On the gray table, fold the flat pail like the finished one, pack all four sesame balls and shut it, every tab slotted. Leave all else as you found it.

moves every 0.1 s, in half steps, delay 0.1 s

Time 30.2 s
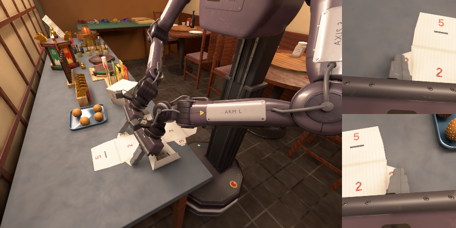C538 R448618368444579475459500591000e485543466 L469618330448578467446500584000e571541308

L534456506
L556448528
L574462548500506498500
L582482558502512496500
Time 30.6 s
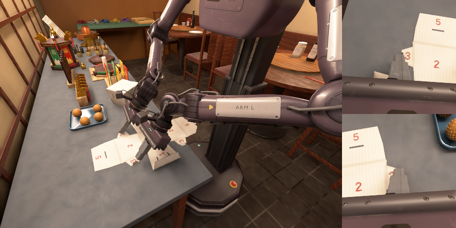C538 R448618368443578475459500591000e485543466 L476610332448579467446500584000e577538304

L586494562502516496500
L588500564502518496500e508482482
L584510560502516496500
L580518556502512496500
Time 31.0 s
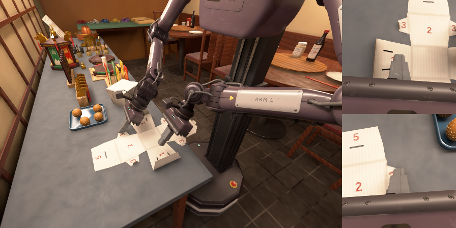C538 R448618368443578475459500591000e485543466 L495608345447581474456500590000e580533298

L568530544
L556542534
L534542520
L516534510
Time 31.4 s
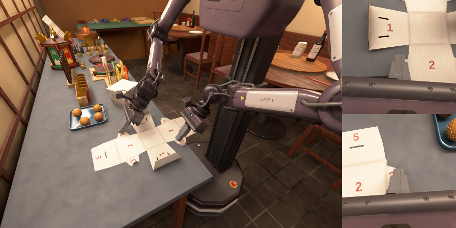C538 R448618368443578475459500591000e485543466 L510615355447582478461500592000e577535300

L506520504
hold
hold
hold
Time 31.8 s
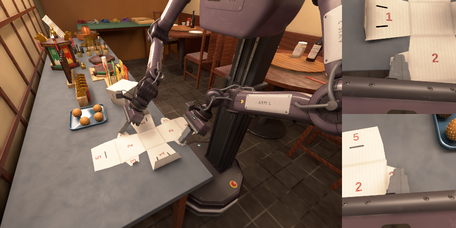C538 R448618368443578475459500591000e485543466 L512619356447581478461500592000e577536302

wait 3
R498492506
R500476514500498498500
R522456524e502490538
R552448532500498500500e498484544
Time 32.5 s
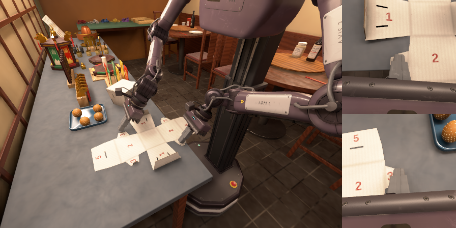C538 R448615370444579474458500591000e485542468 L512619356447582478461499592000e577536302

R576462542502492500500e492476546
R586480548502486498500
R590494552502484496500
R590500554502484496500
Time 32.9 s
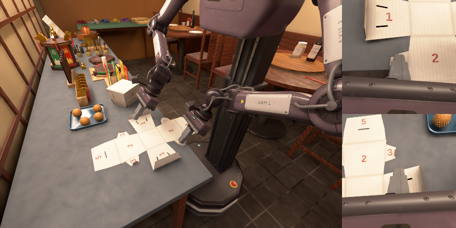C538 R465608380447580471451500587000e483537479 L512619356447582478461500592000e577536302

R586508554502486496500
R578516552502488496500
R562530548
R546542544502498500500
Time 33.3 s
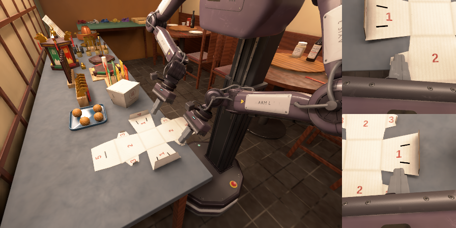C538 R483611392453582467443500582000e481532484 L512619356447582478461500592000e577536302

R530542528
R514534512
R506518502
R502504500
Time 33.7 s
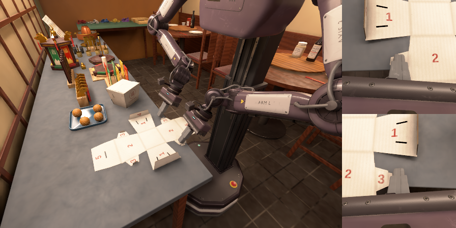C538 R488619397453582467443500582000e483534484 L512619356447582478461500592000e577536302

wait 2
R506500494
R510500490
R510500490
R504498494
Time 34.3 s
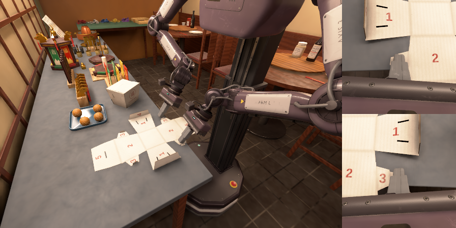C538 R489619396453582468443499582000e484535483 L512619356447582478461500592000e577536302

R504496494
R504492494
R504490494
R506490492
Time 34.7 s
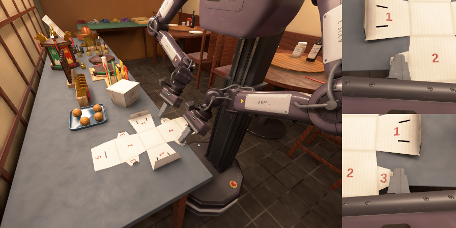C538 R489618396453582468443499582000e484536482 L512619356447582477461500592000e577536302

R508492490
R508496488
R508502488
R508506490
